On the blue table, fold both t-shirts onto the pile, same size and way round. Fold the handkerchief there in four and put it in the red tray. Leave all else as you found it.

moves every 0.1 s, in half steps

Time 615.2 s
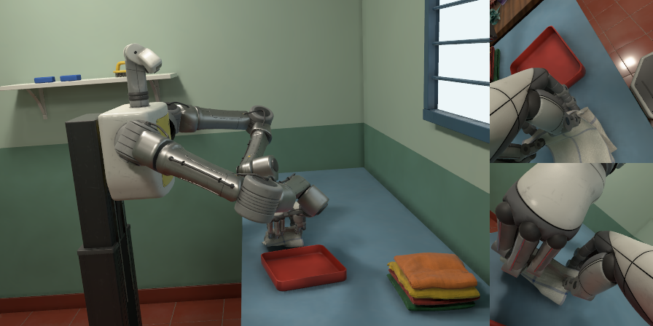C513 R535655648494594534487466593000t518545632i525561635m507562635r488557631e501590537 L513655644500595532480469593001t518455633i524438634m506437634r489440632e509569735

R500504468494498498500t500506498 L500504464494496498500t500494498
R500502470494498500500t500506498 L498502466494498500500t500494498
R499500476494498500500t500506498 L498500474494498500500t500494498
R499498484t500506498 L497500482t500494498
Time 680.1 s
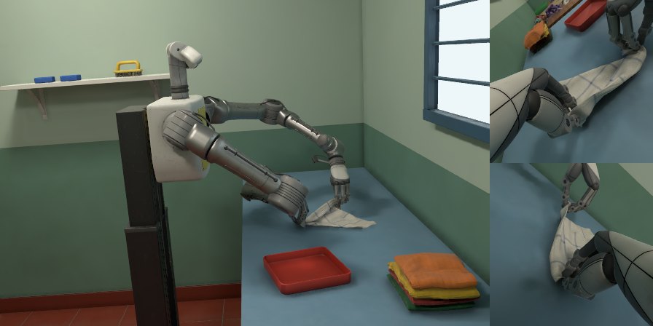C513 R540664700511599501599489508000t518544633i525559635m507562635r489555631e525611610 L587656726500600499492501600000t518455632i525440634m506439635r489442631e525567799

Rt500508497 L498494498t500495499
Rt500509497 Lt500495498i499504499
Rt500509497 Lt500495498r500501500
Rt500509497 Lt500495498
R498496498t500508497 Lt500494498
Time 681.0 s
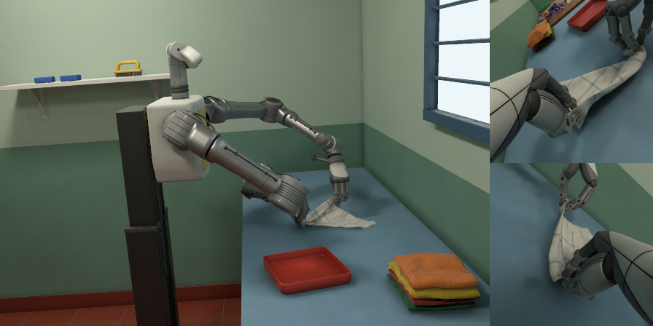C513 R541661698510600501599490508000t518544633i525559635m507562635r489555631e526610609 L586654726500600499489501599000t518456632i524440635m506439635r489443631e524564800

R503462480500502502500t500508497 L488472505500484500500t500494498e493468514
R505460476498502504500t500508497e513478483 L484468505500482500500t500494498e489468517
R506456474498502504500t500508497e511472481 L486464507500480500500t500494498e487464515
R505456476500504504500t500509497e509472481 L486464507502480500500t500494498e489462513
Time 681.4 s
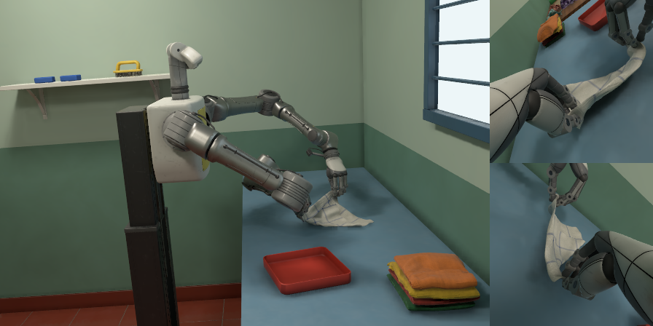C513 R542653694508600500600492506000t518544633i525559635m507562635r489555631e528606605 L584647728500600499476501597000t518456632i524440635m506439635r489443631e522556804

R505458476t500509497 L484466505502480500500t500494498
R507458476500502502500t500509497 L484464503500480500500t500494498
R507458476498502504500t500508497 L482466505500480500500t500494498
R507458476498504504500t500508497 L482466505500478500500t500494498
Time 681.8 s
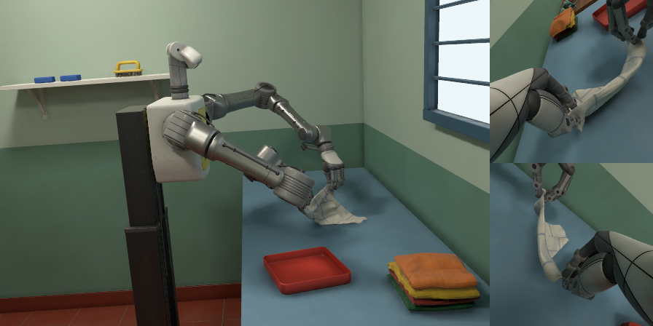C513 R544644689505600500600495504000t518544633i525559635m507562635r489555631e529602601 L581640729500600500462500592000t518456632i524440635m506439635r489443631e518548808

R507458476t500508497e509474481 L480464505500476500500t500494498
R507458476500502502500t500509497e509470479 L478464505500474500500t500494498
R507456476t500509497 L476462503500472500500t500494498
R510456475500502502500t500509497 L476462503500470500500t500494498
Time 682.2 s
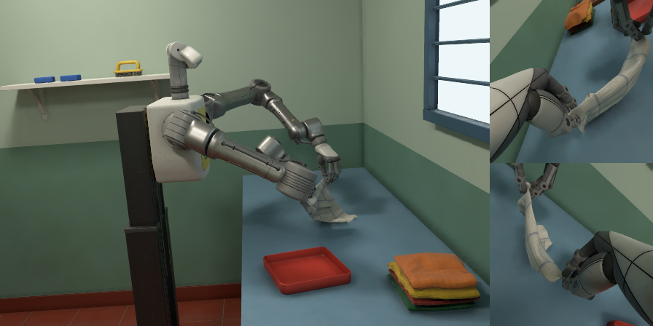C513 R546636684503600500600497502000t518544633i525559635m507562635r489555631e531596597 L577633731500600500445500583000t518456632i524440635m506439635r489443631e512545813

R509456477500502502500t500508497 L474462504500470502500t500494498
R509458477500502504500t500508497 L474462504500472502500t500494498
R509460479t500508497e507468480 L474462502500472500500t500494498
R511460479500502502500t500509497e511452479 L474464502500472498500t500494498
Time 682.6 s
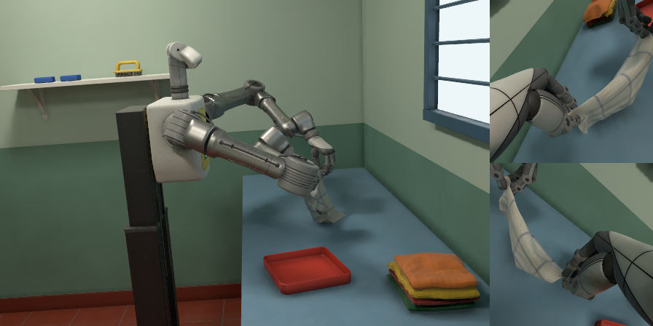C513 R548627680501600500600499501000t518544633i525559635m507562635r489555631e532591592 L572625732500600500428500570000t518456632i524440635m506439635r489443631e505546818

R511460483500502502500t500509497e515438481 L476464501500472500500t500494498
R509462485500502502500t500509497e515432481 L476466501500472500500t500494498
R509464487500500502500t500508497e513430483 L476468499500472500500t500494498
R509466487t500508497e507446480 L476470499500472500500t500494498
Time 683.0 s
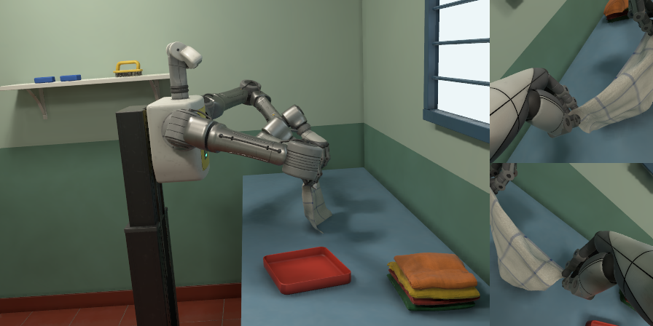C513 R551619677500600500600500500000t518544633i525559635m507562635r489555631e535577589 L567618732500600500415500553000t518456633i524440635m506439635r489443631e502545821

R509466488500498500500t500508497e503462486 L476468497500472500500t500494498
R509466488500496500500t500509497 L476470497500472500500t500494498
R511466489t500509497 L478468497500472500500t500494498
R509470490500498500500t500509497 L478472499502474500500t500494498
